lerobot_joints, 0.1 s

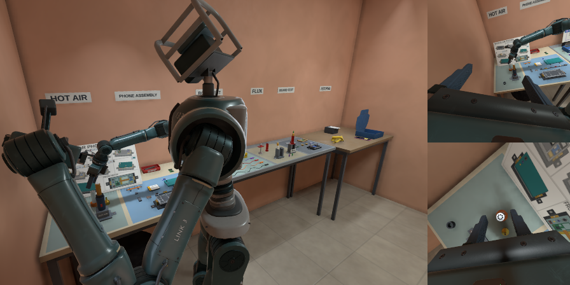R joints 58 49 -70 77 57 -57 -149, 602 -335 127, 44 0 -90, 1 -100 1, 51. L joints 28 35 11 127 -87 81 -43, 422 175 474, 44 -86 -25, -85 -31 -43, 110. Torso joints 509. Base. Camera 92 691 637, -11 -95 -29, -99 12 0
{"right_j1.pos": 57.7, "right_j2.pos": 48.6, "right_j3.pos": -70.4, "right_j4.pos": 77.1, "right_j5.pos": 57.5, "right_j6.pos": -57.4, "right_j7.pos": -149.4, "right_grip.pos": 46, "left_j1.pos": 27.8, "left_j2.pos": 34.7, "left_j3.pos": 10.5, "left_j4.pos": 126.5, "left_j5.pos": -86.8, "left_j6.pos": 81.0, "left_j7.pos": -42.9, "left_grip.pos": 100, "t1.pos": 508.9, "forward.pos": 0.0, "left.pos": 0.0, "turn_left.pos": 0.0}

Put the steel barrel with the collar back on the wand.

{"right_j1.pos": 56.4, "right_j2.pos": 47.7, "right_j3.pos": -70.7, "right_j4.pos": 75.3, "right_j5.pos": 56.7, "right_j6.pos": -55.2, "right_j7.pos": -149.6, "right_grip.pos": 46, "left_j1.pos": 27.7, "left_j2.pos": 34.7, "left_j3.pos": 10.5, "left_j4.pos": 126.5, "left_j5.pos": -86.7, "left_j6.pos": 81.0, "left_j7.pos": -43.0, "left_grip.pos": 100, "t1.pos": 508.9, "forward.pos": -0.1, "left.pos": 0.0, "turn_left.pos": 0.0}
